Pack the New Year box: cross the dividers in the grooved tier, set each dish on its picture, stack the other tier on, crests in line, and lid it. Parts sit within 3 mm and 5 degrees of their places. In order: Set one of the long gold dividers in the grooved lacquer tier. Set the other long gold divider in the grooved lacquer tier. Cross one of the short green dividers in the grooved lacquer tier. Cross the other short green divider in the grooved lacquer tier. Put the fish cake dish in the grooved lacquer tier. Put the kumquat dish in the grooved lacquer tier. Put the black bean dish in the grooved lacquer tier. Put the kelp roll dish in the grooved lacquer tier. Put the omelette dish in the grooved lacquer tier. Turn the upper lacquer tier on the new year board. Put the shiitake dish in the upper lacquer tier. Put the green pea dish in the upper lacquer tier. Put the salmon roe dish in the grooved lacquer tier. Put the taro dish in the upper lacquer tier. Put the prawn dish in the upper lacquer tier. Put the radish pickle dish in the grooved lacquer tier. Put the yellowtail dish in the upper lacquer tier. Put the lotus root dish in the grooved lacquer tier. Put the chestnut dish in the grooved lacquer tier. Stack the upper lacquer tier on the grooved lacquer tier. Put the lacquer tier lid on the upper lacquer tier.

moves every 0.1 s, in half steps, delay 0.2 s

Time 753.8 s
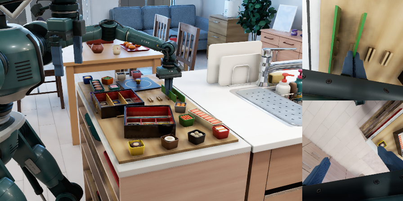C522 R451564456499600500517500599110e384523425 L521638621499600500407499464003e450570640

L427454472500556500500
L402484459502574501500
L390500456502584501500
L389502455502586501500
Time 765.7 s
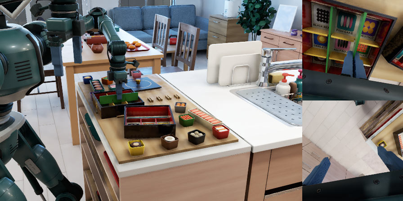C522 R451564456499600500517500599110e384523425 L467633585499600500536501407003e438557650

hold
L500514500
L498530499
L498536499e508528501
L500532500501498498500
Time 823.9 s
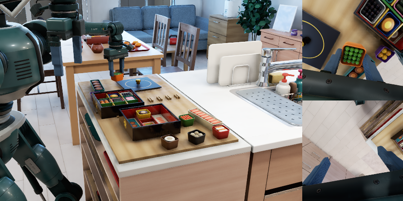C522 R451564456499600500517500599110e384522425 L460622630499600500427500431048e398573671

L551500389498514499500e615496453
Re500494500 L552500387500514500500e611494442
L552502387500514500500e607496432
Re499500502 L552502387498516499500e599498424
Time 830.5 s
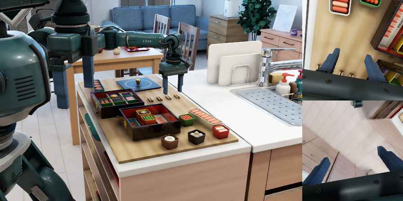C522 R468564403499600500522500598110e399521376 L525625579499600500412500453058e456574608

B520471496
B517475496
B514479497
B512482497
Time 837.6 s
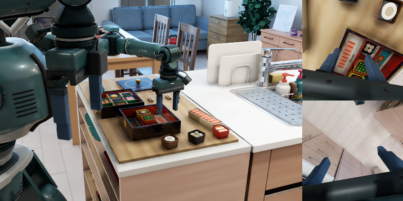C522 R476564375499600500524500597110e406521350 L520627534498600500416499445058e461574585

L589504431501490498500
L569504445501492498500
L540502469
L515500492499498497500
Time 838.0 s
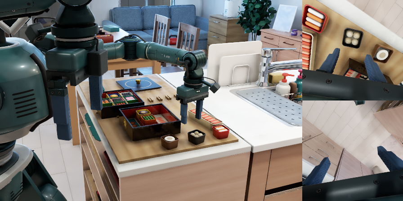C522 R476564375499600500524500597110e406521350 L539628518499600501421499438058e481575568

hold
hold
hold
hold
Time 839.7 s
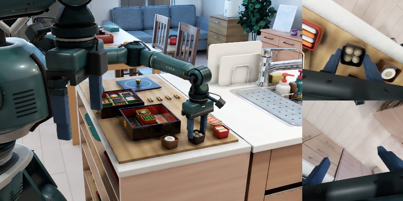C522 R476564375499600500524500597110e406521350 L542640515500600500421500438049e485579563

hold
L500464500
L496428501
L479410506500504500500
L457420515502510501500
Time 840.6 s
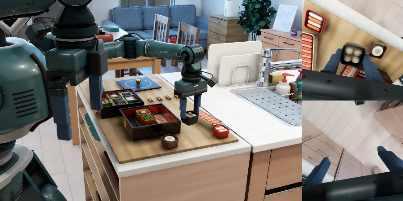C522 R476564375499600500524500597110e406521350 L533622518500600501417501444048e479573571

L401510532501522503500
L427518524499516502500
L461514514499508502500
L487506506
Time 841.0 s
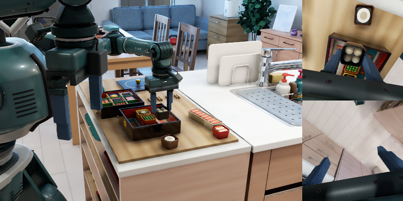C522 R476564375499600500524500597110e406521350 L509622527501600501408501460048e462574585

hold
hold
L501526498
L501552498
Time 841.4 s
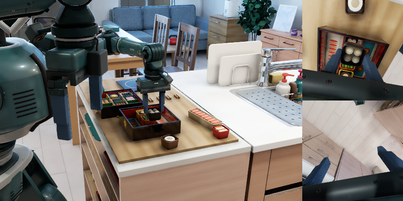C522 R476564375499600500524500597110e406521350 L504624529500600501407500464048e457574587

L501560498
L500552500
L500532500
L500514500500500500510
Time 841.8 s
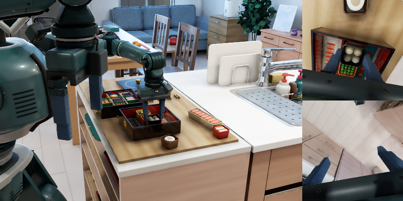C522 R476564375499600500524500597110e406521350 L504633529500600501407500464048e458576587

hold
hold
hold
hold
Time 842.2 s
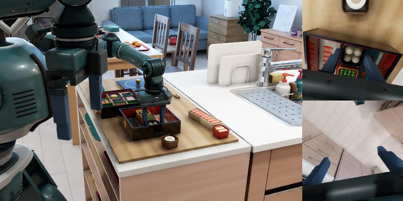C522 R476564375499600500524500597110e406521350 L504637529500600501407500464058e458576587

hold
L502466501
L509436503e501484503
L542436514500496500500e515484494
L575456527500492500500e532490486
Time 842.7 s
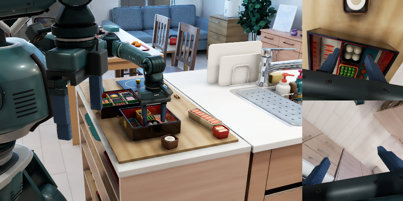C522 R476564375499600500524500597110e406521350 L505633529500600501407500464058e458576587

L600476536500490500500e544496477
L609488539500490500500e552498471
L611492540500490500500e555498464
L613494540501490498500e558498454
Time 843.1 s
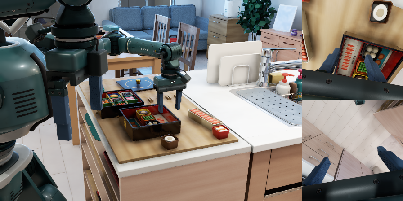C522 R476564375499600500524500597110e406521350 L521624534499600500409500458058e463574584

L613494540501488498500e560496448
L609496539501488498500
L594496534501492498500
L573498527503494499500
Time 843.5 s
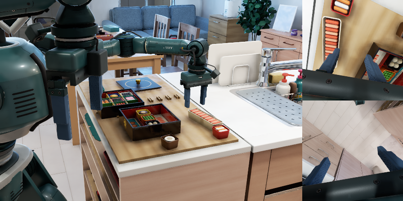C522 R476564375499600500524500597110e406521350 L546622543499600499413499451058e476573574

L541498516
L515500505
hold
hold
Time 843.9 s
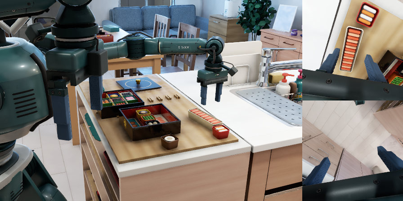C522 R476564375499600500524500597110e406521350 L558621547499600500415499448058e486572563

L500502500
hold
hold
L499502502
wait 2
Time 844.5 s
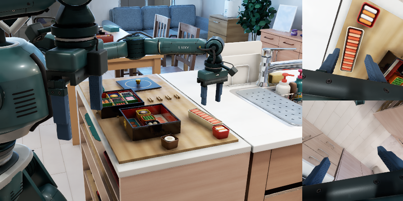C522 R476564375499600500524500597110e406521350 L559622547500600500415500448058e486572563

hold
L492522510
L484546522
L482560530
L482560528
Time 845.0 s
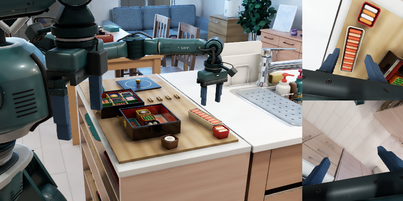C522 R476564375499600500524500597110e406521350 L558623548500600500415500448058e485573564

L488556517
L496548507
L500530500
L500512500
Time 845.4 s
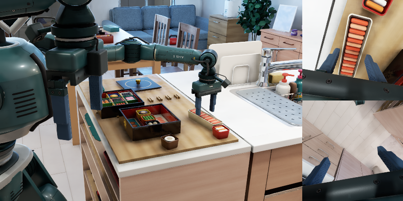C522 R476564375499600500524500597110e406521350 L555636553499600500415500447058e481578568

hold
hold
L500498500498498499476
hold
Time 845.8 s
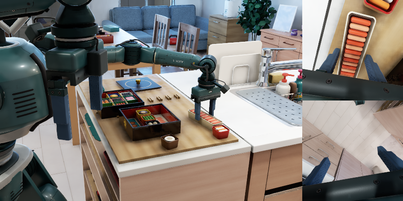C522 R476564375499600500524500597110e406521350 L554640553499600500415500448058e481579568

L500500500500500500500
hold
hold
hold
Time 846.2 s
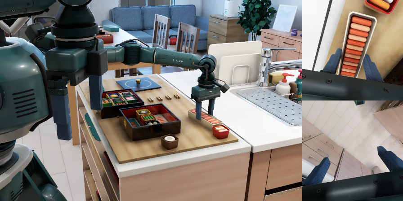C522 R476564375499600500524500597110e406521350 L555640553500600500415500447049e481579568

L501464498
L496426499
L476408496500504500500
L448418493500506500500
L414450486500510500500
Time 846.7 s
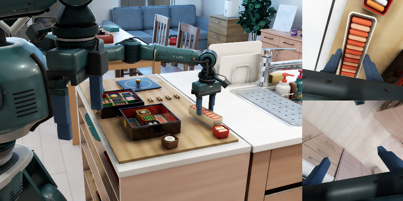C522 R476564375499600500524500597110e406521350 L554633553500600500415500447049e481577569

L384482482500514500500
L370500479499516502500
L370504479499516502500
L393512481499514502500
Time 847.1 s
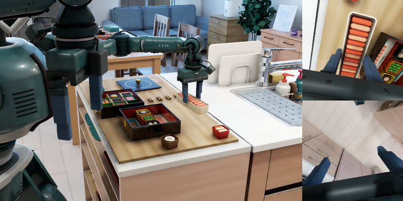C522 R476564375499600500524500597110e406521350 L537622551501600501411501454049e468574581

L420518486497510501500
L456514492497506501500
hold
L498500499
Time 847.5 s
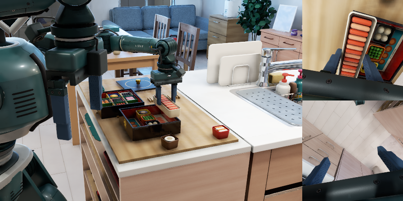C522 R476564375499600500524500597110e406521350 L514624548501600500407501463049e452574590

hold
L500504500
L500526500
L502548501
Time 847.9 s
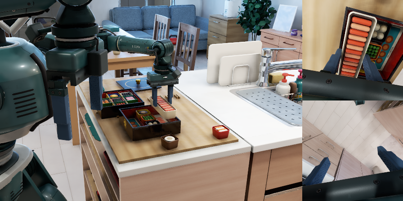C522 R476564375499600500524500597110e406521350 L512625547500600500407500464049e451574590

L499538502
L500514500
L500502500
L500502500500500500510
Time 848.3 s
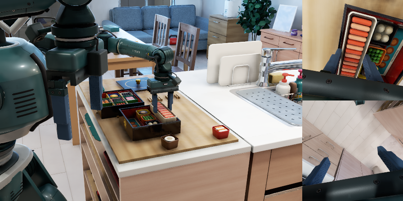C522 R476564375499600500524500597110e406521350 L513632547500600500407500464049e451574590

L500500500500500500509
hold
hold
hold
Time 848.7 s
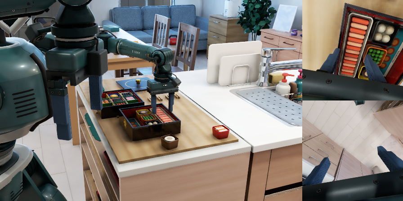C522 R476564375499600500524500597110e406521350 L512632547500600500407500464058e451574590

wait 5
L522474491
L549452479
Re500502500 L584466465502498501500e583494460
L610494457
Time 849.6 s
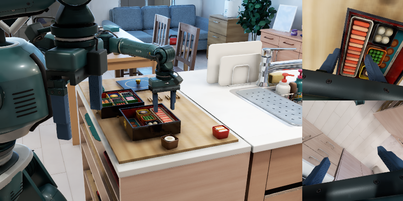C522 R476564375499600500524500597110e406521350 L516628546500600500407500464058e452574590

L622506452500498500500
L620508450500496500500
L620508450
L619510454500498500500
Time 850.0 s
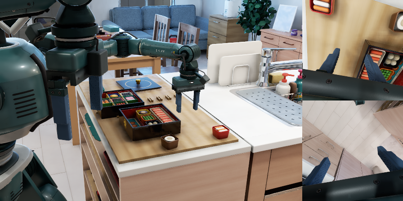C522 R476564375499600500524500597110e406522350 L539626537499600500407499462058e472574578

L605510459500498500500
L583508467501498498500
L546504482
hold
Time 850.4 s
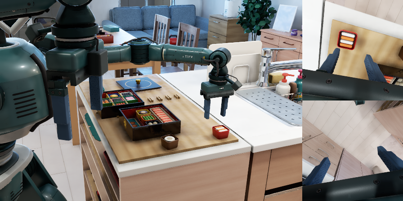C522 R476564375499600500524500597110e406522350 L562627527498600500408498460058e491575555

hold
hold
hold
hold
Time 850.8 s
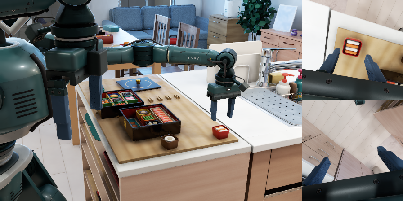C522 R476564375499600500524500597110e406522350 L565628525499600500408499460058e494575548

L502526501
L502550501500502500500
L500556500
L498548499
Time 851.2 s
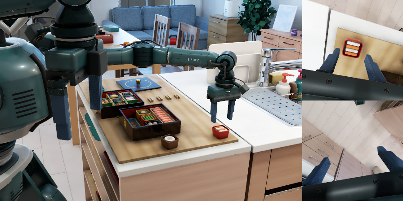C522 R476564375499600500524500597110e406522350 L566631525499600500408499460058e494576548

L500528500
L500512500
hold
hold
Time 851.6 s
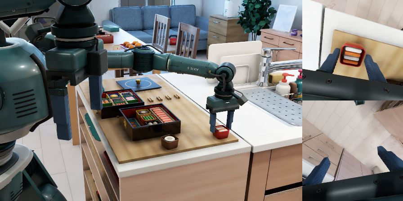C522 R476564375499600500524500597110e406522350 L566640525499600500408499461058e494580547

hold
L500500500500500500476
hold
hold
hold
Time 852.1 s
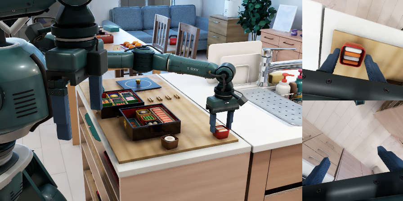C522 R476564375499600500524500597110e406522350 L566640525499600500408500461053e494580547

hold
hold
L500464500
L497430501
L483412507
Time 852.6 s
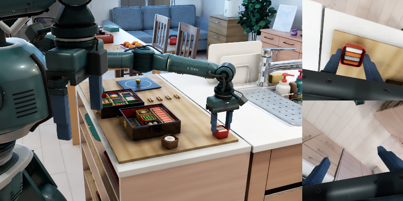C522 R476564375499600500524500597110e406522350 L566640525500600500408500461048e494580547

L461420516
L429448529e454472581
L402478539e432488602
L387496546
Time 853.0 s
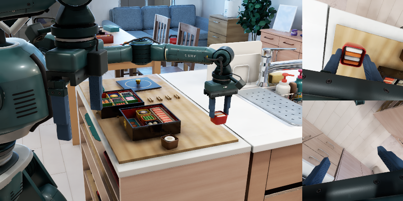C522 R476564375499600500524500597110e406522350 L562624527500600500408500461048e492574554

L382500549499502502500
L381502546
L383502547
L383502547
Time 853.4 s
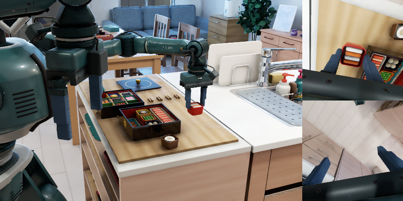C522 R476564375499600500524500597110e406522350 L539621536500600501408501462048e475573575

L383500547
L381500546499502502500
L382502549
L382502549e371502526
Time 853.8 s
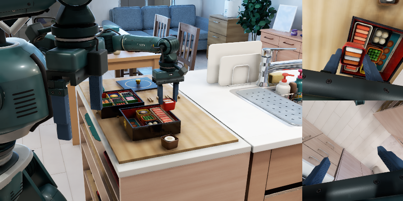C522 R476564375499600500524500597110e406522350 L514621547500600500407500462048e453573589

L382500549e364506515
L383500547e358510496
L383500547499502502500e355510485
L382500549e352510469
